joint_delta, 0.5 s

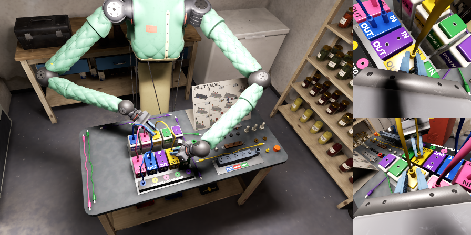R joints 35 53 -67 124 -149 28 22, 631 -58 146, 50 73 -47, 83 -56 0, 23. L joints 70 35 -97 86 -56 62 -91, 738 39 86, -40 -60 -70, -83 56 -1, 13. Torso joints 861. Base. Camera 1426 -118 1210, -64 14 -76, 13 99 8

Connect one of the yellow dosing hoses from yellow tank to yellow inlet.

R500500498497502497499500 L499499501497504505498515 B500500500
